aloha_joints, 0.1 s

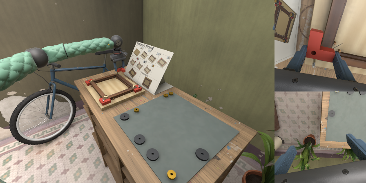R joints 126 60 -92 98 -67 115 -137, 678 -418 483, 0 0 -100, 0 100 0, 110. L joints 88 46 -84 72 -92 93 -81, 950 419 99, 0 -1 -100, -96 28 0, 55. Torso joints 605. Base. Camera 284 -330 519, 64 55 -54, 64 -77 -3
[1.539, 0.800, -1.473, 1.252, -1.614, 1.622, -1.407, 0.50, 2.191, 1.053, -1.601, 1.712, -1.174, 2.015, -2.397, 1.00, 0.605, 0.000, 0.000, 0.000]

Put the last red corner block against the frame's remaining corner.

[1.534, 0.817, -1.468, 1.186, -1.627, 1.625, -1.484, 0.41, 2.192, 1.053, -1.601, 1.711, -1.174, 2.016, -2.397, 1.00, 0.604, 0.000, 0.000, 0.000]
